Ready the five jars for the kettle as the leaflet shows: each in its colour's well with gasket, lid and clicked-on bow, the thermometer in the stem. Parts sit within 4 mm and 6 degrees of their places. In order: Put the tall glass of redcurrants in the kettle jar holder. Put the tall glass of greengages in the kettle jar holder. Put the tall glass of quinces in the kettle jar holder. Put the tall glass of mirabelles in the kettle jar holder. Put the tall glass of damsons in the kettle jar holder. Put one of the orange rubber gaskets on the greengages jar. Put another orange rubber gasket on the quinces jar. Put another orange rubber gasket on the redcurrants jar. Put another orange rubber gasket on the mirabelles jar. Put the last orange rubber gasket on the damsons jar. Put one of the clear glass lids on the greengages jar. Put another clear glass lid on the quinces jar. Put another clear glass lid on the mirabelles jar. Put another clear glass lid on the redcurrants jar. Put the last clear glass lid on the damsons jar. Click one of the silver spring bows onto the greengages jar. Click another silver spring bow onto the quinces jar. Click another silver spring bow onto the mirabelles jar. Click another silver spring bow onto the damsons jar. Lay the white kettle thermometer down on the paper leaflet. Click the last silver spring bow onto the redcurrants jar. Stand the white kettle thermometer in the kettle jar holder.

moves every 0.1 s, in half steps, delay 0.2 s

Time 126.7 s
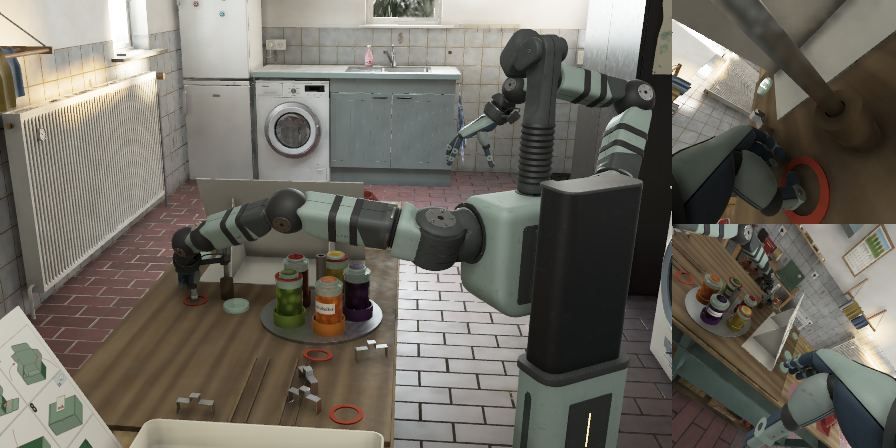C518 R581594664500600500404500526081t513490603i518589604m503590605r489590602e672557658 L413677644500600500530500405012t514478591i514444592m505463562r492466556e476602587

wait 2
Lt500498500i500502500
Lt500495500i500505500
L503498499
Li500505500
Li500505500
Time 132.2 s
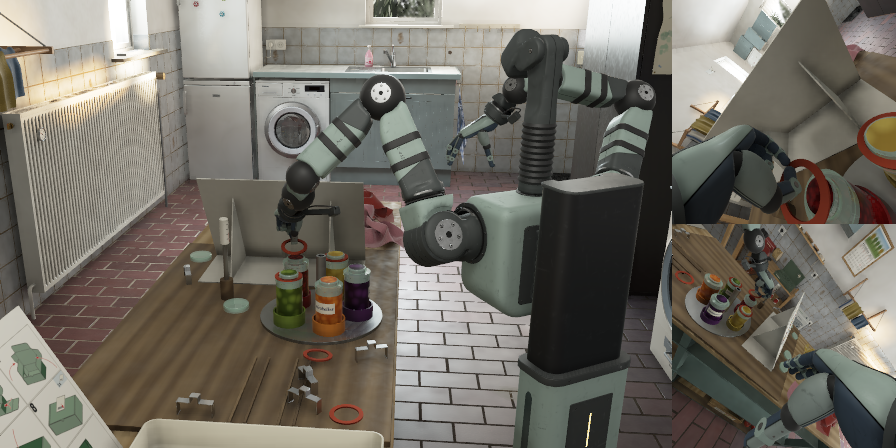C518 R581594664500600500404500526081t513490603i518589604m503590605r489590602e672557658 L474637637495598521530522407000t514471591i516455592m505462553r492464547e523548599

hold
hold
L501498498
hold
hold
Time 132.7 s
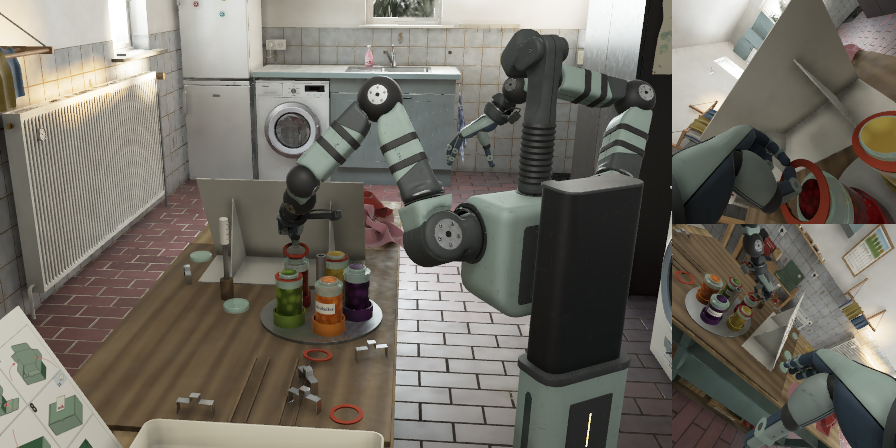C518 R581594664500600500404500526081t513490603i518589604m503590605r489590602e672557658 L474639637495598521530522407000t514471591i516455592m505462553r492464547e522548600

hold
L501500498
L499500497
hold
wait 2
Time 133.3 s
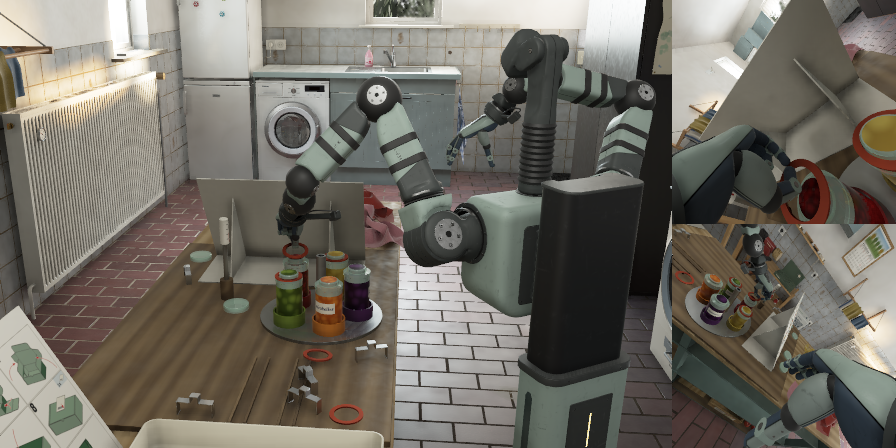C518 R581594664500600500404500526081t513490603i518589604m503590605r489590602e672557658 L474639637495598521530522407000t514471591i516455592m505462553r492464547e522548600

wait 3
L503502499498500499500
L503504499496500500500
L503506499491500501500
L503506499487500499500
L503506499485500500500
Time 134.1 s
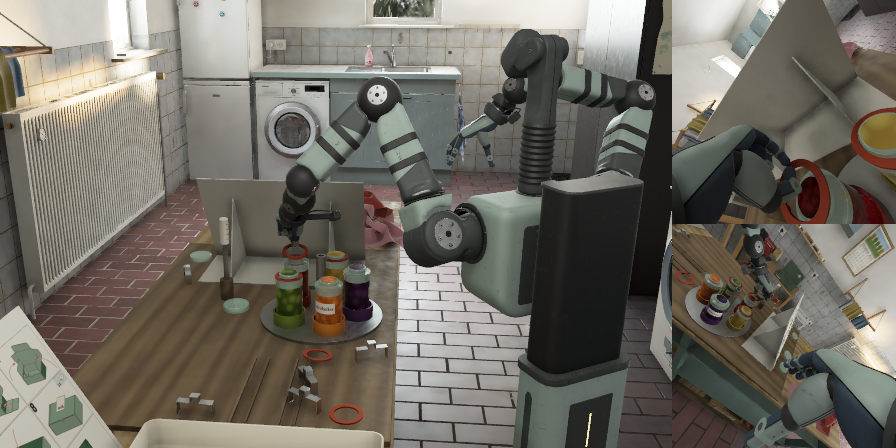C518 R581594664500600500404500526081t513490603i518589604m503590605r489590602e672557658 L474640637495598518530518406000t514471591i516455592m505462553r492464547e523549601

L503506499487498501500
L503508499491500501500
L503510499494500500500
L501510498
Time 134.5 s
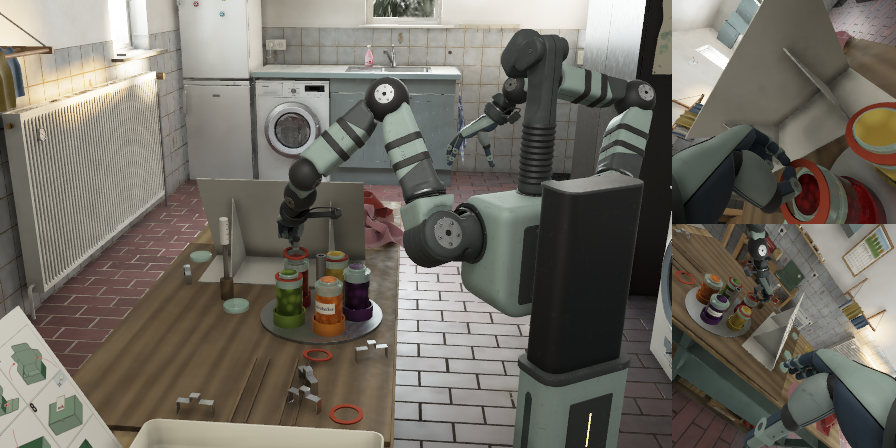C518 R581595664500600500404500526081t513490603i518589604m503590605r489590602e672557658 L474642637495600508530509405000t514471591i516455592m505462553r492464547e526549605

L501508498
L501504498
L500502500
hold
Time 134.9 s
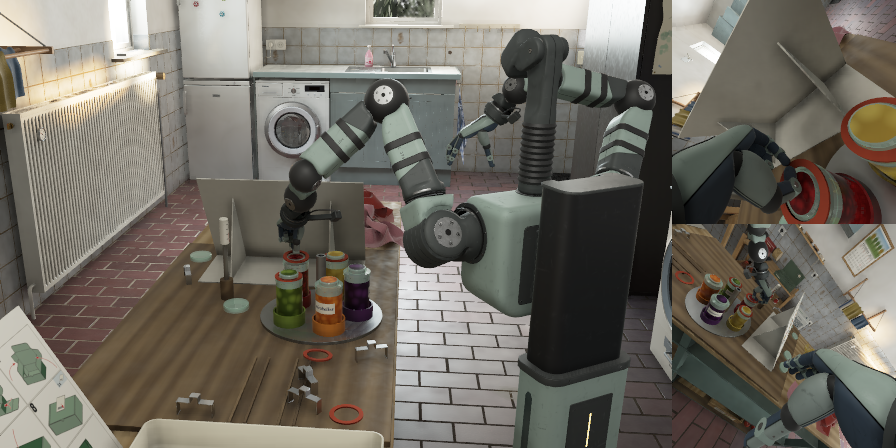C518 R581595664500600500404500526081t513490603i518589604m503590605r489590602e672557658 L474644637496600507531508405000t514471591i516455592m505462553r492464547e526550607

hold
hold
Lt501496498i501502499
Lt499500500i500501500
Lt500501500i500499500
